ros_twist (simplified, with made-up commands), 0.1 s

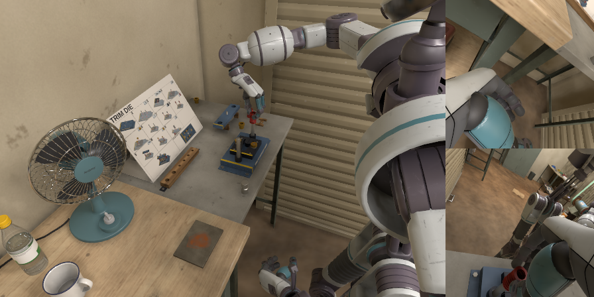R 447 -471 1025, -4 4 -100, -84 53 5, 19, tips 21 38 153, 33 77 155, 9 77 155. L 220 25 778, -20 -90 -39, -87 -2 49, 40, tips 21 -27 153, 30 -88 155, 6 -88 154. Base. Camera 211 596 1695, 26 -74 -62, -95 -31 -4

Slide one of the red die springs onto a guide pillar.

right_twist: {linear: {x: 0.000, y: 0.000, z: -0.144}, angular: {x: 0.00, y: 0.00, z: 0.00}}
right_gripper: {position: 0.004}
right_thumb: {thumb_x: 0.000, thumb_y: 0.000, thumb_z: 0.000}
right_index: {index_x: 0.000, index_y: 0.000, index_z: 0.000}
right_middle: {middle_x: 0.000, middle_y: 0.000, middle_z: 0.000}
left_twist: {linear: {x: 0.000, y: 0.000, z: 0.000}, angular: {x: 0.00, y: 0.00, z: 0.00}}
left_gripper: {position: 0.040}
left_thumb: {thumb_x: 0.000, thumb_y: 0.000, thumb_z: 0.000}
left_index: {index_x: 0.000, index_y: 0.000, index_z: 0.000}
left_middle: {middle_x: 0.000, middle_y: 0.000, middle_z: 0.000}
cmd_vel: {linear: {x: 0.000, y: 0.000}, angular: {z: 0.00}}
